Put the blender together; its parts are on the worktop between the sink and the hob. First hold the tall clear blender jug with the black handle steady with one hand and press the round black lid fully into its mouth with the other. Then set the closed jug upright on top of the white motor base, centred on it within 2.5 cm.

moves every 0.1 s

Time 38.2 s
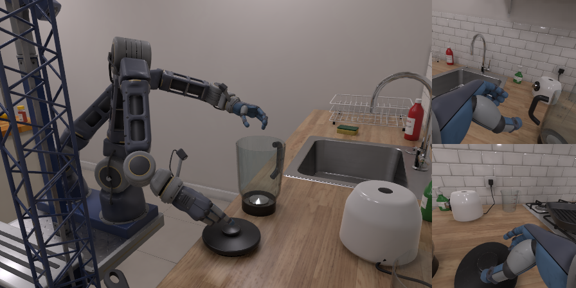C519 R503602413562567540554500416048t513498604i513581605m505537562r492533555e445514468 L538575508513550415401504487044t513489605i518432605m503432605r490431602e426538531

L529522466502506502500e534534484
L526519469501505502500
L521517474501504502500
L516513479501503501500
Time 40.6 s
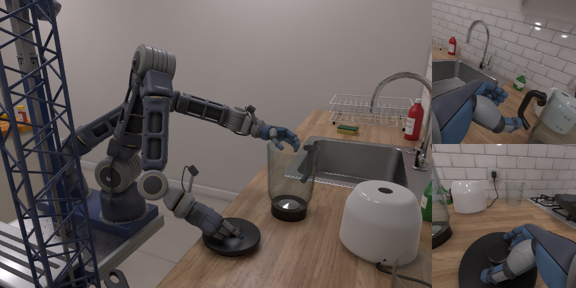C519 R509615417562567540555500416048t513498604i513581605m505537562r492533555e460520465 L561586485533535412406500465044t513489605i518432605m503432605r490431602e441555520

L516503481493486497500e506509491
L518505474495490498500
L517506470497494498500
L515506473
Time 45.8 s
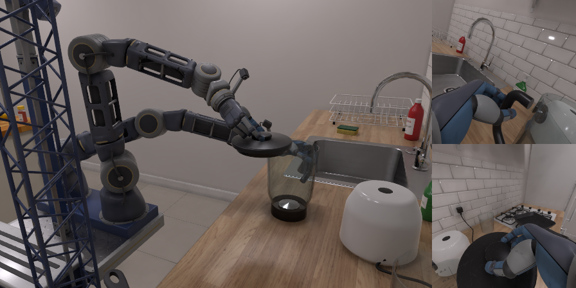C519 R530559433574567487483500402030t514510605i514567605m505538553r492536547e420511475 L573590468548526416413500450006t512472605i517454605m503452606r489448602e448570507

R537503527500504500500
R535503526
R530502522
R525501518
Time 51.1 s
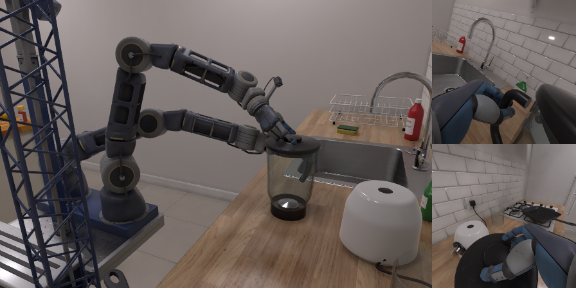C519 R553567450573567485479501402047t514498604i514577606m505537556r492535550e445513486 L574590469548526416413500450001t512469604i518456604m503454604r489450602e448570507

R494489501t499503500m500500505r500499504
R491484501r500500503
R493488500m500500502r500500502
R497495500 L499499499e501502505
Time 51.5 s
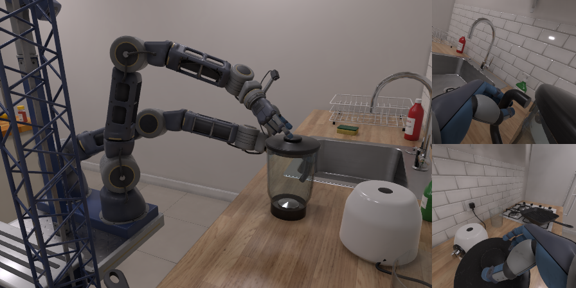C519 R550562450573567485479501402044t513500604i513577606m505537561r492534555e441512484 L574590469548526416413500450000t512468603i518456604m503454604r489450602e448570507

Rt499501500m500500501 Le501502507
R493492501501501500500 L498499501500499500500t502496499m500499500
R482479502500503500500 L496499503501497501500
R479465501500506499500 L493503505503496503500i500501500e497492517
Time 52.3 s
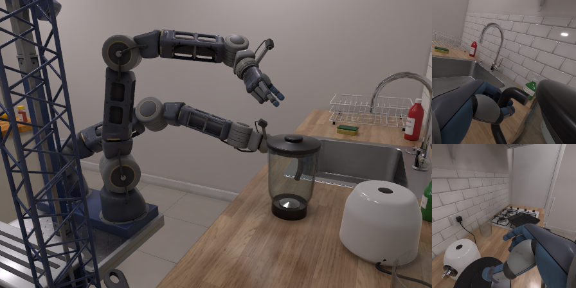C519 R541539449569566471460501408043t512501604i513577606m505537562r492534555e437512483 L569590473557535426421500439000t513466603i518456605m503454604r489450602e446564521

R488471493499517498500 L480497508506489504500t500497499
R489483494498517499500 L479499508505489504500
R489495495498516499500 L478500508503488504500t500499500i500501500r500501500
R490504495499514499500 L477499506502487502500t500501500i501500500m500499500
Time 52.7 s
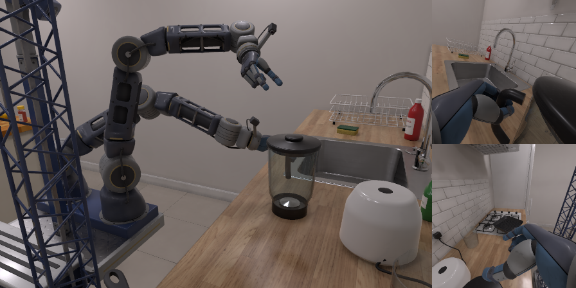C519 R537531447561564453439500421043t512501604i513577606m505537562r492534555e442513486 L560590477567543439433500426000t513466603i517456604m503455604r489450602e440554522

R492511495499512499500 L476499504501487501500
R493513495499510499500 L476499502500488501500m500499501
R494511497499507499500 L476499500500488500500t500499500
R495507498500505500500 L477499499500488500500
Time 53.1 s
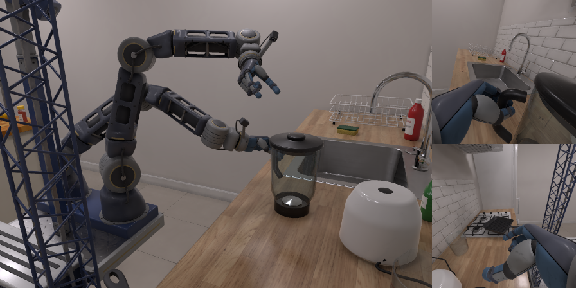C519 R534536445554562444428500431043t512501604i513577606m505537562r492534555e445514487 L551590479577544453448500415000t513468603i518456604m503453605r489450603e435547520

R497503498500502500500 L479499498500489500500
L482499497500490500500
L484499497500492500500
L487499497500494500500
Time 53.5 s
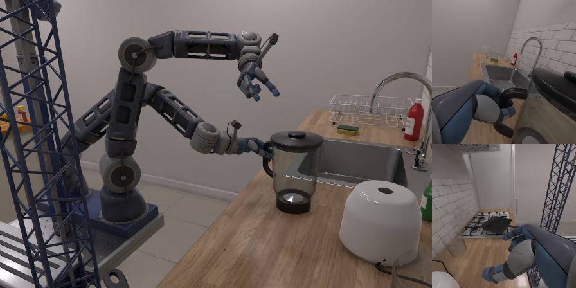C519 R533537444553562443426500432043t512501604i513577606m505537562r492534555e446514487 L543590478583544465461500408001t513468604i518456604m503454605r489450603e433543516

L490499497500495500500r500502499
L493499498500497500500
hold
L498498499
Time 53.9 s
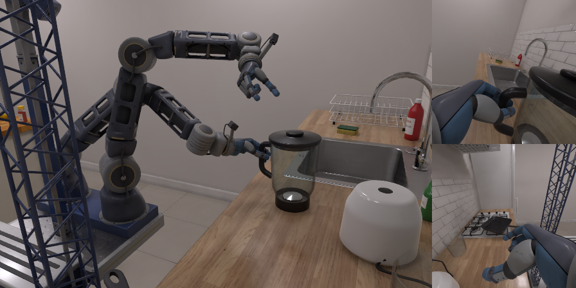C519 R533537444553562443426500432043t512501604i513577606m505537562r492534555e446514487 L541590478585544469466500406001t513468604i518456604m503454605r489450602e432543515

hold
L498498499500500500500
Rt504502501i500503499m500500501
Rt523515501i502514496m499499513r500499506
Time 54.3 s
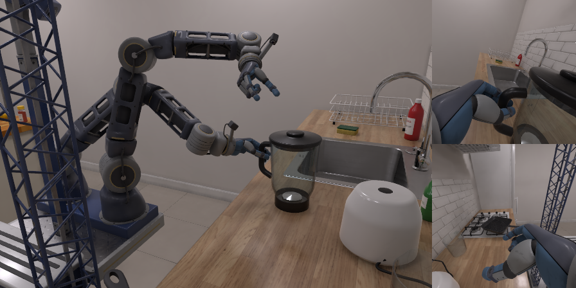C519 R533537444553562443427500432043t515502605i513579605m505536563r492534556e446514487 L541590478585544469466500406001t513468604i518456604m503454605r489450602e432542515

Rt543536491i505526490m498524538r498507528
Rt543556475i507533483m498568536r495541544
Rt520565462i508528481m499585511r492578526
Rt493554465i505516487m500564488r495575500
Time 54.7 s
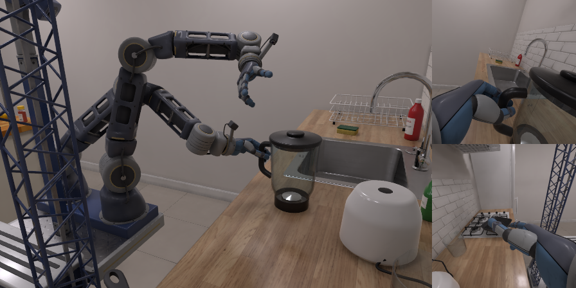C519 R533537444553562443427500432034t565566575i521616587m503609601r485590601e446514487 L541590478585544469466500406001t513468604i518456604m503454605r489450602e432542515

Rt484531480i503507493r499545485 Lr500501500
Rt488512493i501500499r501513491
Rt496502499i499486509m500494504r501500499
Rt501498502i498466512m501473511r502484508
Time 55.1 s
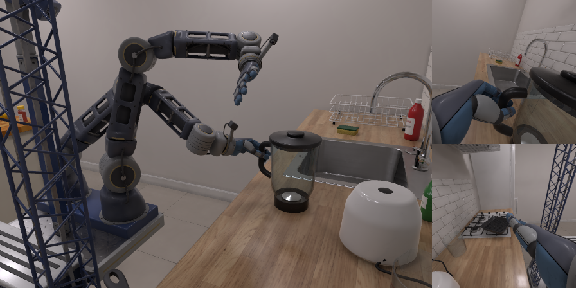C519 R533537444553562443427500432016t550586563i522610590m503619594r486613589e446514487 L541590478585544469466500406001t513468604i518456604m503454605r489450603e432542515

Rt501497504i497458505m501456506r503466508 Lr501502499
Rt503496504i498466496m501458497r503459500
Rt503497502i499483495m500476494r502468493
Ri500494497
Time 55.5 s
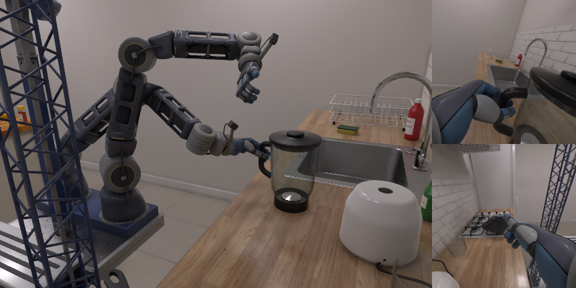C519 R533537444553562443427500432000t553581567i519570590m504573595r489569590e446514487 L541590478585544469466500406001t513468604i518456604m503454605r490450602e432542515

Ri500497498m500497498 Lr500501500
hold
Rt500499500i500499499 L499499500t499500500i500498501m500498500r500499500
L499500500t499508501i500489502m500491501r500493500
Lt499518501i500482501m500485500r500489500
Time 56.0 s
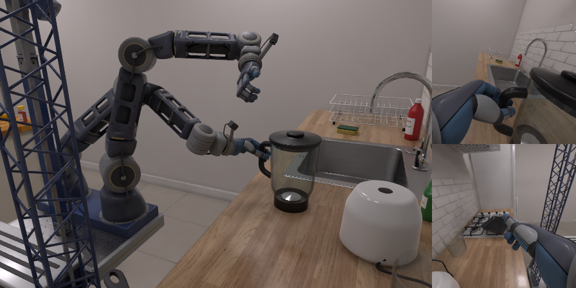C519 R533537444553562443427500432000t554581567i519567588m504571593r489566589e446514487 L541590478585544469466500406005t513470604i518453605m503451605r490448603e432542515

Lt500519500i500480500m500482500r500485500
Lr500488499
hold
hold
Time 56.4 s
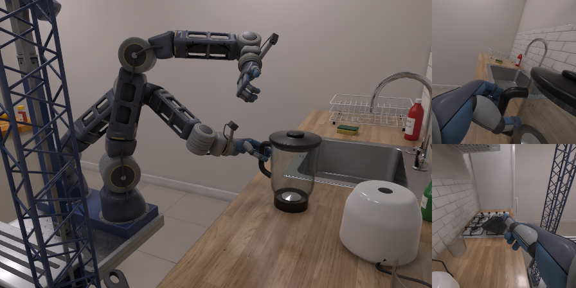C519 R533537445553562443427500432000t554580567i519567588m504571593r489566589e446514487 L541590478585544469466500406042t513488604i518433605m503433605r490432602e432542515

hold
hold
hold
L495498501
L487497504e495494510
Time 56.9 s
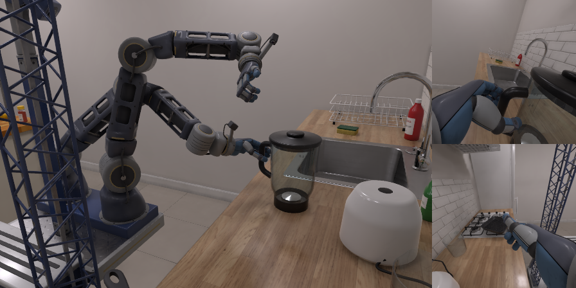C519 R533537444553562443427500432000t554580567i519567588m504571593r489566589e446514487 L540590478585544469466500406043t513489604i518433605m503433605r490432602e432542515

L476495508e489489517
L466494512e482484521
L465491519500501500500e476480525
L471489531500503501500e470477526
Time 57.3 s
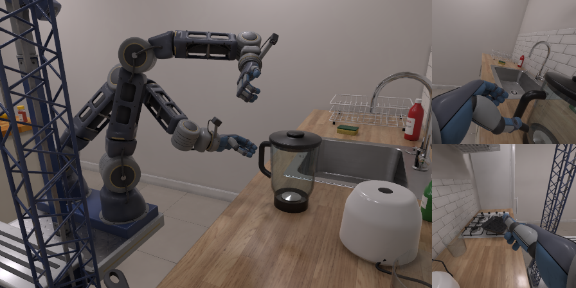C519 R533537444553562443426500432000t554580567i519567588m504571593r489566589e446514487 L528588484584544469465500406043t513489604i518433605m503433605r490432602e424535524

L479489540501506501500e465477526
L486489546501507501500e465480526
R499498502499500499500 L490488548501508502500e466484524
R498498507497501497500 L492488549501508502500
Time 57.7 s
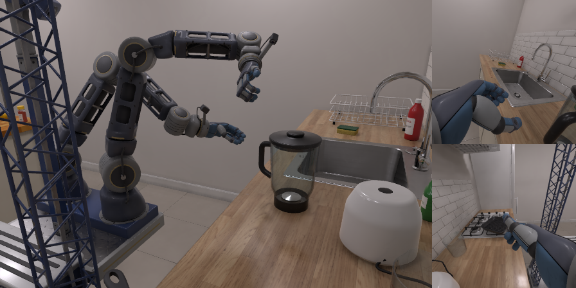C519 R533537445553562442426500432000t554580567i519567588m504571593r489566589e446513488 L521583503580546461456501410043t513489604i518433605m503433605r490432602e409526535

R496499514495501495500 L492488549500508501500
R494500521493502493500 L492488549500508501500
R494507527490503492500 L492488549501508502500
R493517531488503490500 L493488549501508502500
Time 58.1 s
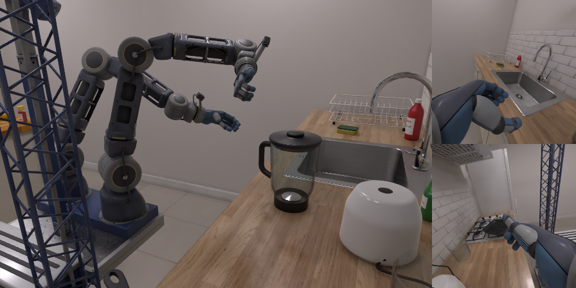C519 R532537454557550434424500435000t554580567i519567588m504571593r489566589e445513489 L517578525574548452445500416043t513489604i518433605m503433605r490432602e397523543

R493526532488503489500 L492488549501508501500
R494533532488503490500 L492489549501508501500
R494539529489503491500 L492488548501508501500
R494542526490503492500 L493488548501508501500
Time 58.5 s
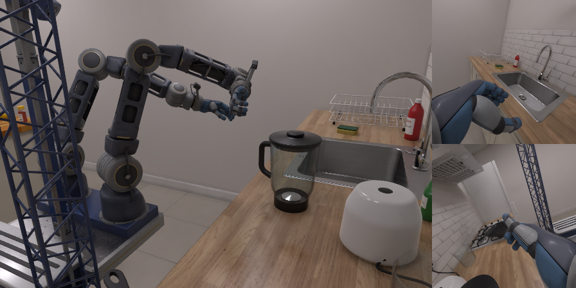C519 R529551467560528425422500438000t554580567i519567588m504571593r489566589e448515496 L514574546566550444436500423043t513489604i518433605m503433605r490432602e389525554

R495544524491502493500 L493488548501508501500
R496545521491502493500 L493489546501508501500
R496543519492502494500 L493490541501507501500
R496541517494502495500 L494492534501506501500
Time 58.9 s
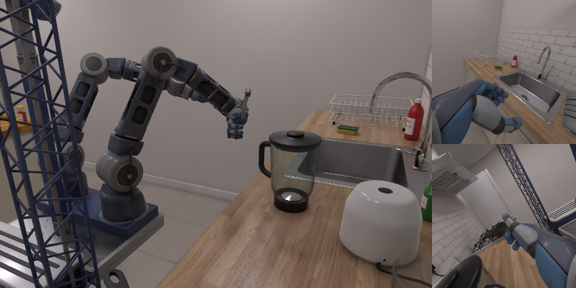C519 R528570477560510420420500440000t554580567i519567588m504571593r489566589e458522508 L511569566558552438427500432043t513489604i518433605m503433605r490432602e385530563

R496537514495502496500 L495493527501504500500
R497531510496501497500 L497495520501503500500
R498524508497501497500 L498496512500502500500
R499517506498501498500
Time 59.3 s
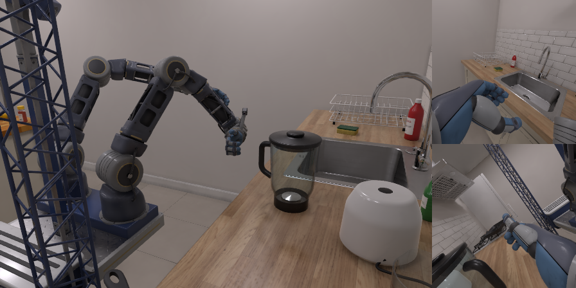C519 R526584483558501419419500442000t554580567i519567588m504571593r489566589e466530517 L509567576555553435424500435043t513489604i518433605m503433605r490432602e386533567

R499510503499500499500
hold
hold
hold
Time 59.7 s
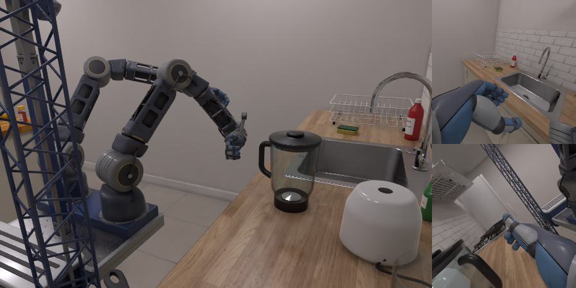C519 R526587484558500419419500442000t554580567i519567588m504571593r489566589e467531519 L509567576555553435424500435043t513489604i518433605m503433605r490432602e386533567

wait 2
R500499500 L499499498
hold
R500500499
hold
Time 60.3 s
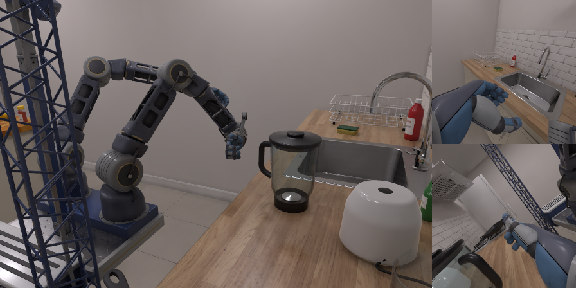C519 R527587484558500419419500442000t554580567i519567588m504571593r489566589e468532519 L509567576555553435424500435043t513489604i518433605m503433605r490432602e386533567

hold
R506499491
R513498481
R519498474499501500500
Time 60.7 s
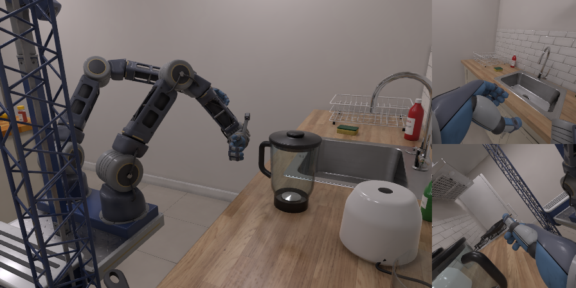C519 R530587480558500419419500442000t554580567i519567588m504571593r489566589e469532518 L509567576555553435424500435043t513489604i518433605m503433605r490432602e386533567

R523499472
R527499481
R529499492
R524499498
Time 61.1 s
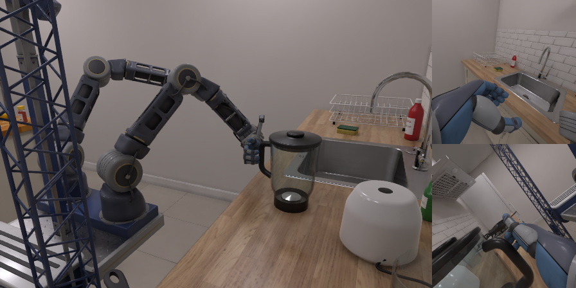C519 R541587472557500418418500443000t554580567i519567588m504571593r489566589e476536516 L509567576555553435424500435043t513489604i518433605m503433605r490432602e386533567

R517499500
R509499501
hold
hold
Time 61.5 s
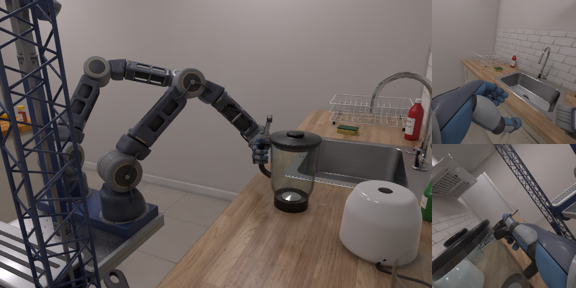C519 R546587472557500418418500443000t554580567i519567588m504571593r489566589e479539517 L509567576555553435424500435043t513489604i518433605m503433605r490432602e386533567

hold
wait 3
R498499500
hold
hold
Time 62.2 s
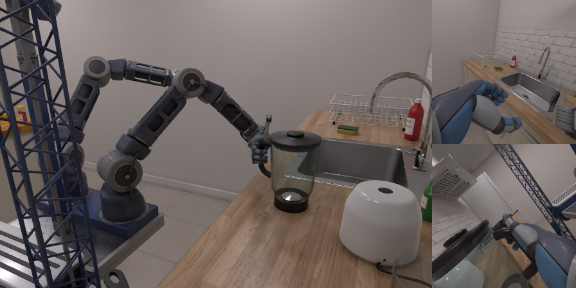C519 R546587473557500418418500443000t554580567i519567588m504571593r489566589e479539517 L509567576555553435424500435043t513489604i518433605m503433605r490432602e386533567

hold
Ri500489494m500488493r500488494
hold
Ri500490493m500488493r501489493
Ri500492492m500490492r501491492
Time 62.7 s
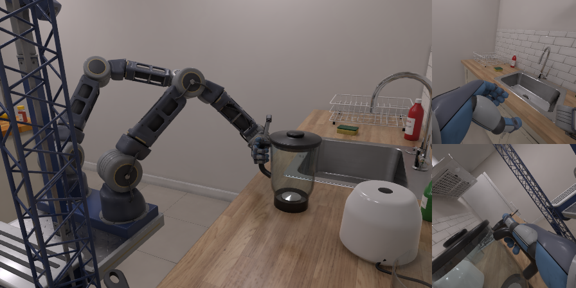C519 R546587473557500418418500443000t554580567i519557582m504559586r489554582e479539517 L509567576555553435424500435043t513489604i518433605m503433605r490432602e386533567

Ri500492492m500491491r501493491
Ri500493492m500493491r500494491
Ri500495492m500494491r500495491
Ri499495491m500494490r500495491
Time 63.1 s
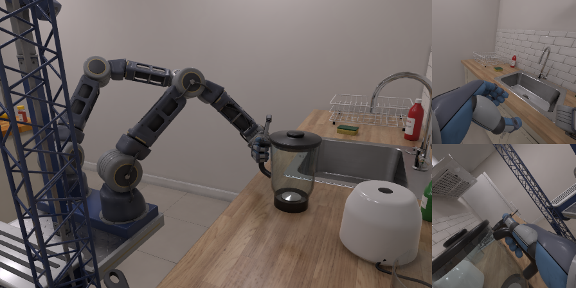C519 R546587473557500418418500443000t554580567i519548571m504548575r490545571e479539517 L509567576555553435424500435043t513489604i518433605m503433605r490432602e386533567

Ri500501501m500494490r500495490
Ri500502504m500495490r500496492
Ri500500501r499500500
Ri500499499m500500499r500500499
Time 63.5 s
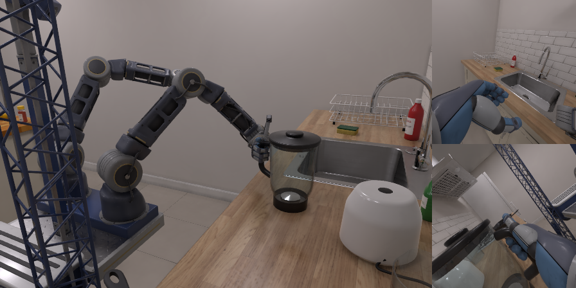C519 R546587473557499418418500443000t554580567i519547571m504542563r490541562e479539517 L509567576555553435424500435043t513489604i518433605m503433605r490432602e386533567

Ri500499498m500500499
Ri500499498m500500498
Ri500498497r500500498
Ri500498497m500500497
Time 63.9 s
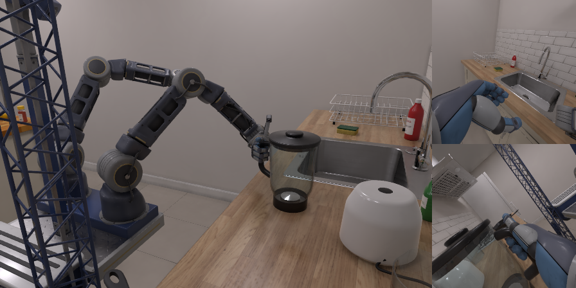C519 R546587473557499418418500443000t554580567i519545568m504541563r490541562e479539517 L509567576555553435424500435043t513489604i518433605m503433605r490432602e386533567

Ri500499497r500500498
Ri500499497m500500496r500499497
Ri500499497
Ri500499497
R499498499500500499500i500499497m500500497r500500497
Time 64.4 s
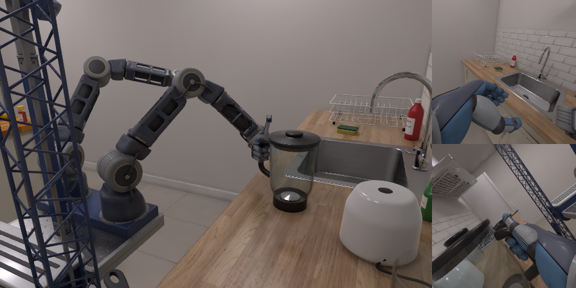C519 R546587473557499418418499443000t554580567i519543565m504540560r490540560e479539517 L509567576555553435424500435043t513489604i518433605m503433605r490432602e386533567

R499497499499500498500i500499497m500500497
R499493500498500496500i500499497m500500497r500500497
R499489500497500494500i500499497m500500497
R499485499495500491500i500499497m500500497r500500497e499498498 L499498499
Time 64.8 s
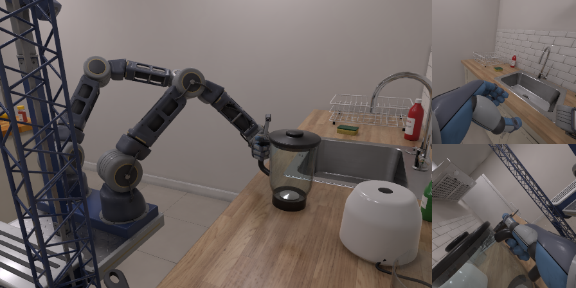C519 R546584473557494418418502443000t554580567i519541563m504539558r490540557e479539517 L509567576555553435424500435043t513489604i518433605m503433605r490432602e386533567

R499481498494500489500t498501500i500499497m500500497
R502473493495500490500t496502500i500499496m500500497r500500497
R507463484496500493500t494503499m500500497
R511458475t494503499m500500497r500500498
